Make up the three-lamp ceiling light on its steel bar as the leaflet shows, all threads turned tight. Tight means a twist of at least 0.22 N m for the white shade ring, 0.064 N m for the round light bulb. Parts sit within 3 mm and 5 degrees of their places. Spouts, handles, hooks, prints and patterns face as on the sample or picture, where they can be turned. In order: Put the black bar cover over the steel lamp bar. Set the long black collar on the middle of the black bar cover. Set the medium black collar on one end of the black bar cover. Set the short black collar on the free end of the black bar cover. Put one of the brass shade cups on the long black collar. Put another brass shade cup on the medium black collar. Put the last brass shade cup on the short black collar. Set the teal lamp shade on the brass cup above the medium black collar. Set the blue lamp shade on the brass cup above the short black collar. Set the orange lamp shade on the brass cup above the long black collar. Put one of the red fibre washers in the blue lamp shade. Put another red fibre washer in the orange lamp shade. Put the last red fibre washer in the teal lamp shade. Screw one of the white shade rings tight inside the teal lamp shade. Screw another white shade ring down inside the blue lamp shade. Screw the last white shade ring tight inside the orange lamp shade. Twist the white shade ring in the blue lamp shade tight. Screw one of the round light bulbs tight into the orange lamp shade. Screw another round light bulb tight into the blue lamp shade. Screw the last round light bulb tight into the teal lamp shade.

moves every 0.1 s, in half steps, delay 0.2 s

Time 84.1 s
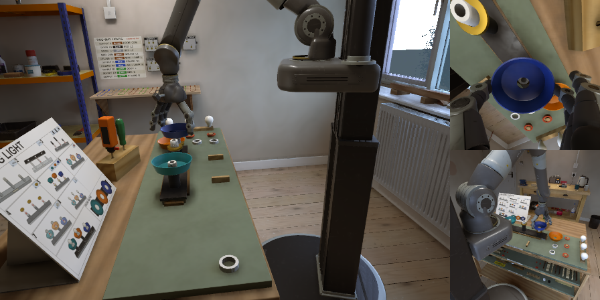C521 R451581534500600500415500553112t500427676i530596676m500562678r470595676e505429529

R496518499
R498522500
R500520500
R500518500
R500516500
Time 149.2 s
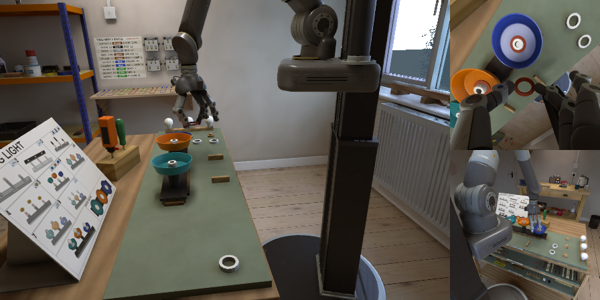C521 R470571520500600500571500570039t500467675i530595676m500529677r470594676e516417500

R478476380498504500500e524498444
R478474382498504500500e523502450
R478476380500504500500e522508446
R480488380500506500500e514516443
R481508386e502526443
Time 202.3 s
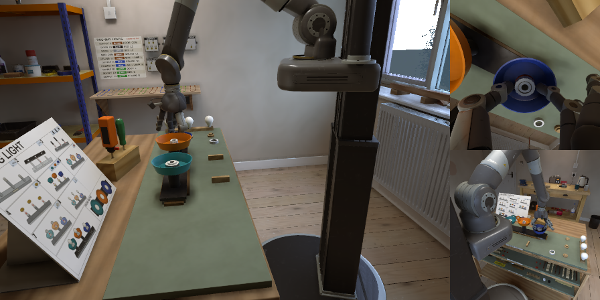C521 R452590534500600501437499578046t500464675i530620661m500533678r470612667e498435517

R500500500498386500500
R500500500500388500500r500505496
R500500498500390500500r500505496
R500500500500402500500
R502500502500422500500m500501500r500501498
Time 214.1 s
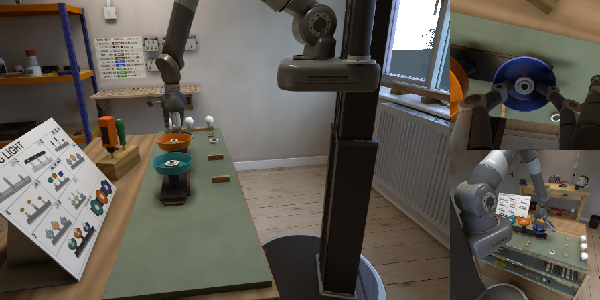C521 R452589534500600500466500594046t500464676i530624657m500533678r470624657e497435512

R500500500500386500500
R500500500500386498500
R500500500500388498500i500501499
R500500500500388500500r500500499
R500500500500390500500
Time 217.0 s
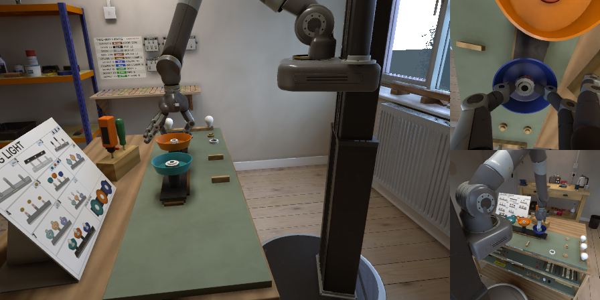C521 R452590534500600500401500487035t500469676i530614666m500528678r470617663e500435529

R500500500500612500500i500492505r500492505
R502498502500614500500i500492505r500492505
R502498502500612500500i500494503r500492505
R502500502500612500500r500492504
R502500500500612500500
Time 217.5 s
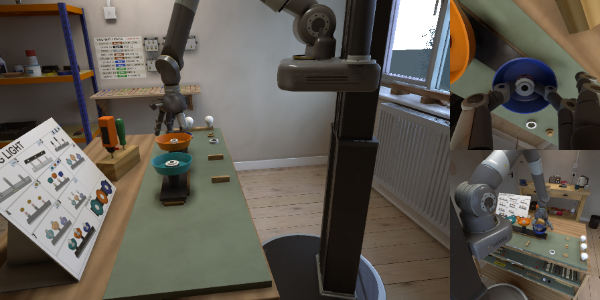C521 R452590534500600500444500583035t500469676i530604673m500527678r470605671e497435517

R502498500502612500500i500497501
R502498500502614500500i500496502r500497501
R502500500500612500500
R502500500500612500500
R502498500500612500500
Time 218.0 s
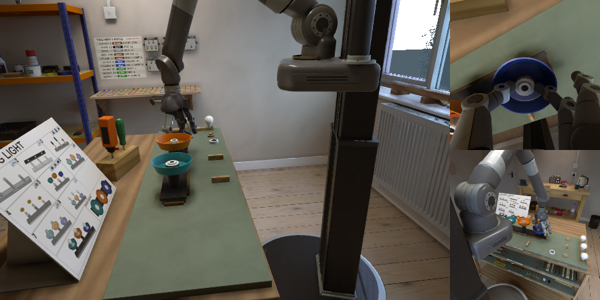C521 R452590534500600500549500587035t500469676i530598675m500527678r470596675e496438502

R502498500502612500500
R502500498502610500500
R502500498500598500500
R502498500500578500500
R502498500500544500500
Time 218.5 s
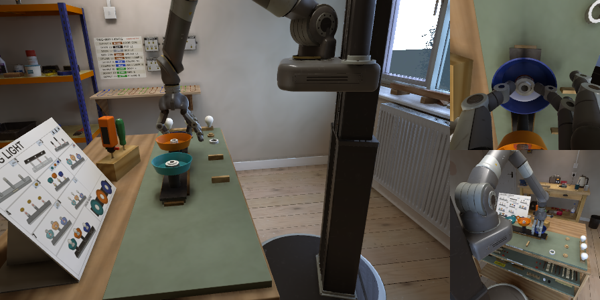C521 R452590534500600500599500488035t500469676i530596676m500527678r470595676e494447484

hold
hold
R502498500500496500500t500510497i500499500m500484495
R502498500500494500500t500504499m500495499
R502498500500486500500t500499500i500501500m500501500
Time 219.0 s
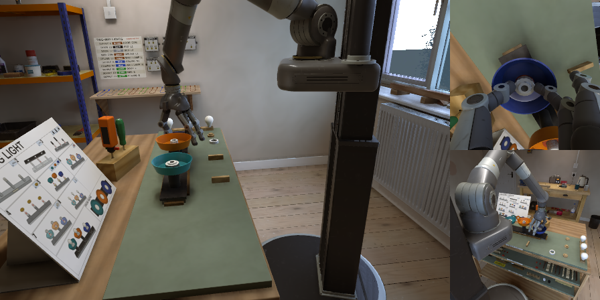C521 R452590534500600500592500461035t500469676i530596676m500527678r470595676e494449481

R500496500500472500500t500498500i500501500m500502500
R500496500500446500500t500497500m500503500e502476530
R500496500500418500500t500497500m500504500
R500498502500400500500t500497500
R500498502500390500500t500499500i500509495m500503500r500510495
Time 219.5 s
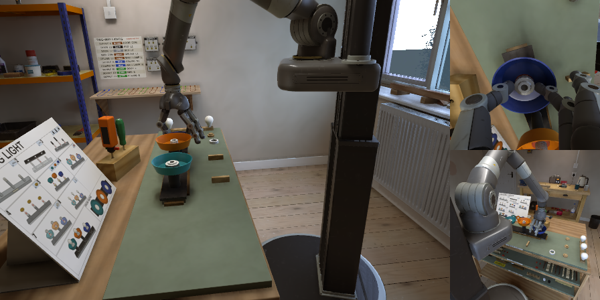C521 R452590534500600500599500485040t500466676i530596676m500530678r470595676e495446485

R500500500500386500500i500512494r500512494
R500500500500384500500i500511494r500511494
R498500502500384500500i500508495r500509495
R498498502500386500500
R500498500498386500500
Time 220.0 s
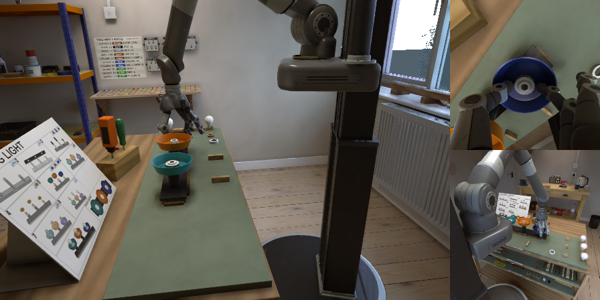C521 R452590534500600500562500579046t500464676i530607671m500533678r470606671e496439500

R500500500498386500500i500503498r500502498
R500500500500386500500i500508494r500507495
R498500500500386500500i500509493r500509493
R500500498500386498500i500507494
R500500500500386500500i500505496r500505496
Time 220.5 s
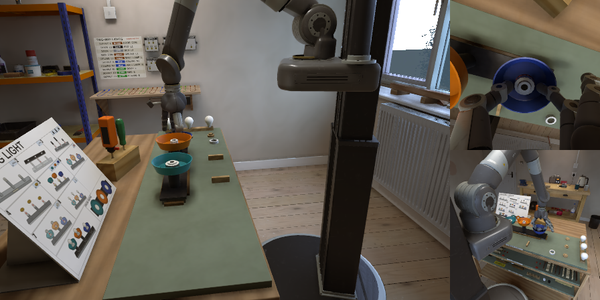C521 R452590534499600500456500590046t500464676i530614666m500534678r470613666e498435514

R500500500500386500500i500504497r500504497
R502500500500386500500
R500500500500388500500i500501499r500501499
R500500500500390498500
R500500500500402498500i500501499r500501499
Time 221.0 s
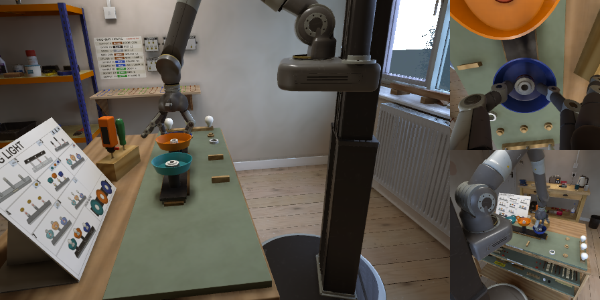C521 R452590534500600500400500500046t500464676i530623658m500534678r470623658e500434527

R500502500500422500500i500503497
R502502500500456500500i500504496
R502502498
Ri500504496
Ri500505496
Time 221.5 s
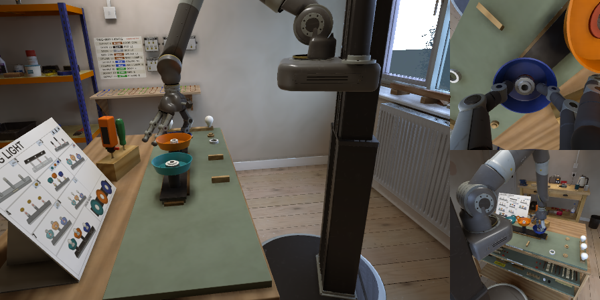C521 R452590534500600500431500427046t500464676i530621660m500534678r470624658e501435536

Rt500505500i500504497m500496500r500501499
R500502500500502500500m500495500
R500502500500504500500t500505500m500495500
R500500500500510500500t500501500m500495500
R500500500500522500500t500504499i500501499m500494499r500499501
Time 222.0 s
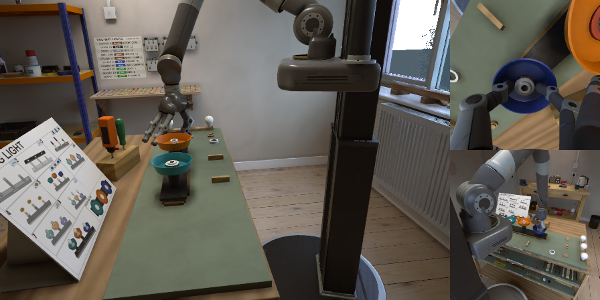C521 R452590534500600500430500428040t500467676i530624658m500531678r470624657e501435536

R500500500500550500500t500512496i500498501m500483494r500494505
R498500502500580500500t500519493i500495504m500473489r500493506
R498500502500592500500t500520493i500492506m500470488r500492506
R500500502500594500500t500520493i500494505r500492506
R500500502500594500500i500496503r500492506
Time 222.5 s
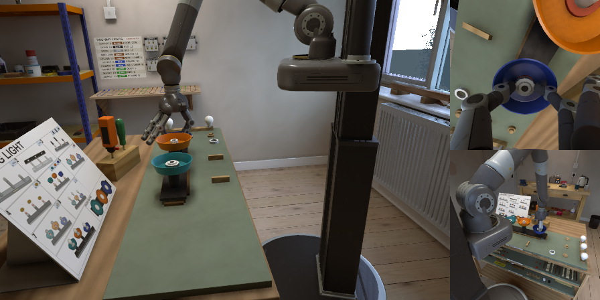C521 R452590534500600500408500460035t500469675i530618663m500528678r470620661e500435532

R500498502500592500500i500498501r500492505
R500498502500592500500r500492505
R500500502500594500500i500498501r500492505
R502500502502594500500i500495503r500492505
R502498502502592500500i500494503r500492505
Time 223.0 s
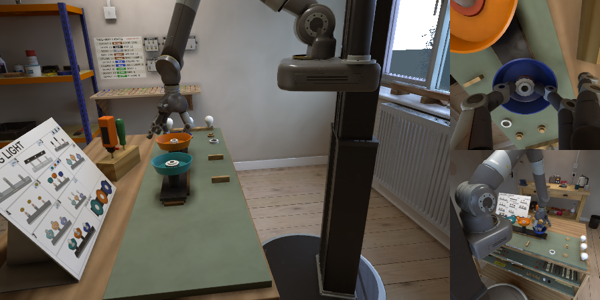C521 R452590534500600499417500555034t500470675i530608670m500527677r470607670e498435520

R502498502500592500500
R502500502500590500500i500496502r500496502
R502498502500582500500i500495502
R504498501500572500500
R504500501500566500500i500495502r500499500
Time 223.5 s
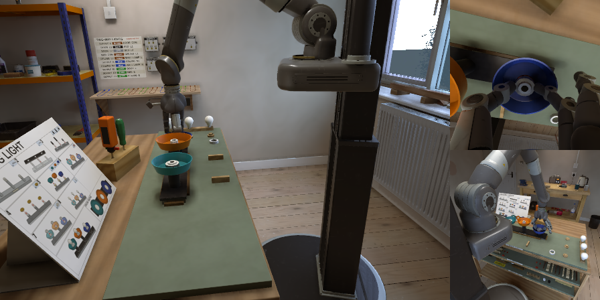C521 R452591534500600500483500599034t500470675i530602673m500527677r470598675e496436511

R504498501500566500500
R504498499502566500500i500497501r500498500
R502498500502566500500
R502498500500568500500
R502500500500566500500
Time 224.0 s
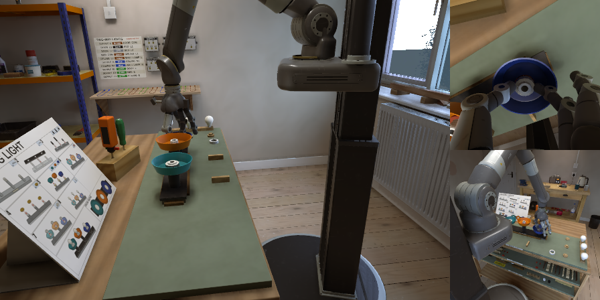C521 R452591534500600500548500588034t500470675i530596676m500527677r470596676e496438502

R502500500500548498500
R502500500500532498500
R498500502500488502500
hold
R497500505
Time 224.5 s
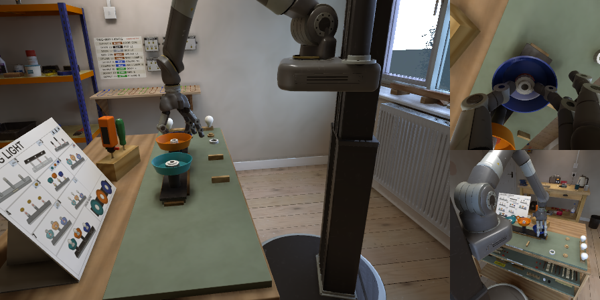C521 R453590533500600500583500556034t500470675i530594676m500527678r470594676e495440496

hold
hold
R500500500500500500500
hold
hold
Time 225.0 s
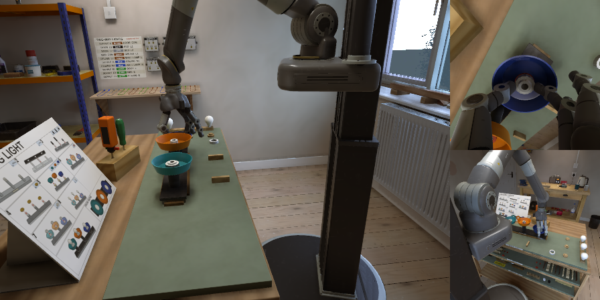C521 R452590534499600500579501562034t500470675i530594676m500527678r470594676e495440497

hold
R498500502t500513496m500480493
R497500505502500500500t500503499m500495499
R497500505502502500500t500499500m500501500
R499498504500504500500t500498500m500502500
R499494504t500497500m500503500
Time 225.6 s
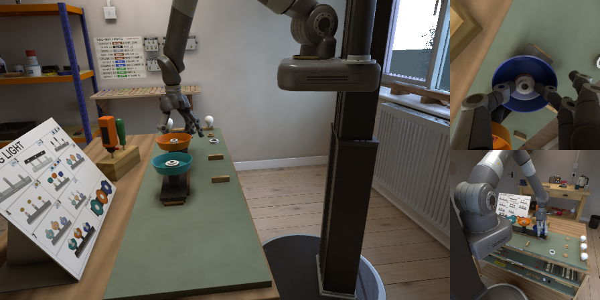C521 R452590534500600500579500561035t500469675i530594676m500528678r470594676e495440496

R498488502t500495500i500504498m500505500r500504498
R500480500t500492500i500517491m500507500r500517491
R502468502500496500500t500494500i500520489r500520489
R512450512500484500500i500516490r500516490
R522440527500466500500i500513491r500513491
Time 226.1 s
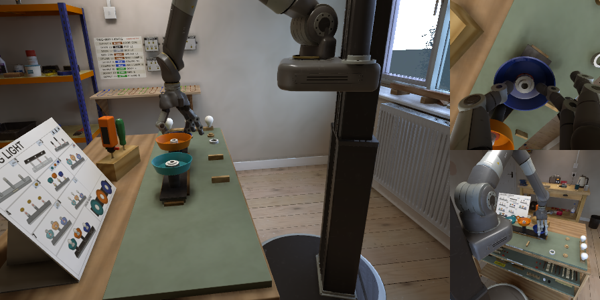C521 R452587534499600500580501560047t500464675i530600673m500534678r470600673e496439496

R539464547500440500500i500511492r500511492
R552496563500420498500i500508494r500508494
R557512572500412498500i500504497
R559514572500410500500r500501499
R559514570500408500500
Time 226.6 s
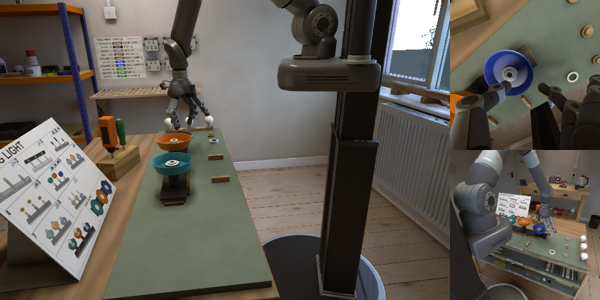C521 R460578544499600500547500588054t500460675i530623658m500537678r470623658e503428507

R559514570500410500500i500501498
R559514570500410498500i500502498r500502498
R557516570500410498500i500503497
R556528566500416500500i500503497
R549542557500426500500i500504496
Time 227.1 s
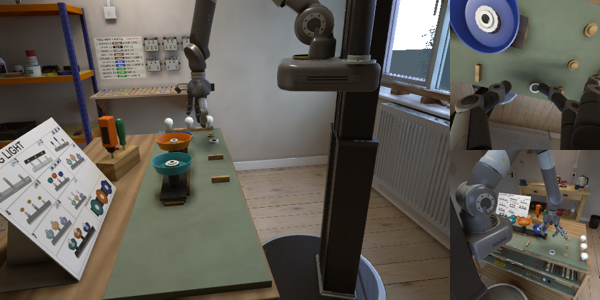C521 R476582564500600500462500592054t500460675i530621660m500537678r470623659e510425534

R532552538500452500500
R513550516500478500500
R505530503
R500508500
hold
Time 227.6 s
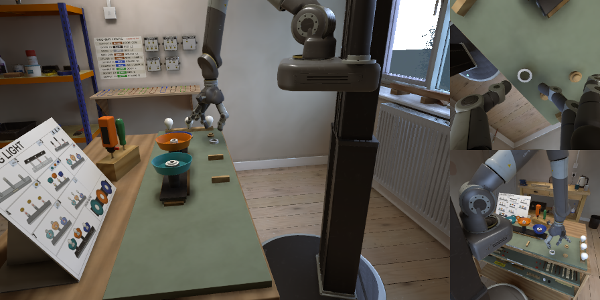C521 R487593576500600499418500557054t500460675i530621660m500537678r470623659e513432554

R500500500
R500504500
R500514500
R500528500
R500540500
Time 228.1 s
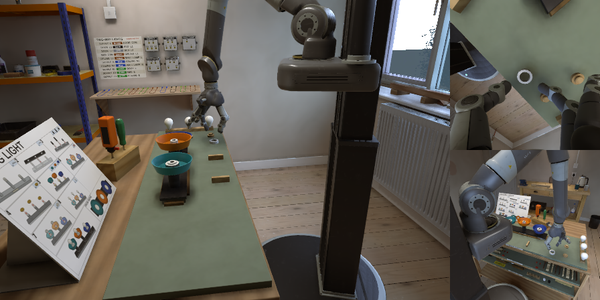C521 R487595577500600500418500557054t500460675i530621660m500537678r470623659e512433555

R500548500
R500542500
R500530502
R500518500
R500510500
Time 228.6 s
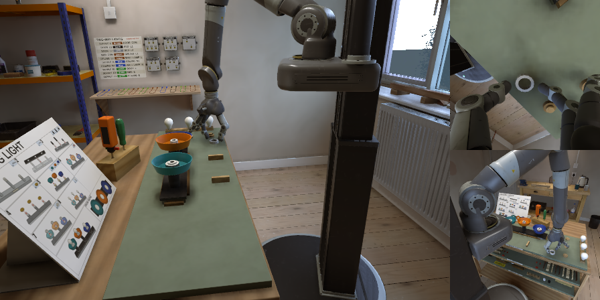C521 R487605577500600500418501557054t500460675i530621660m500537678r470623659e508441559

R500504500
hold
Rt500500501m500501501
hold
Rt500503501i500503497m500497501r500502498
Rt500511500m500489500
Rt500509500m500492500
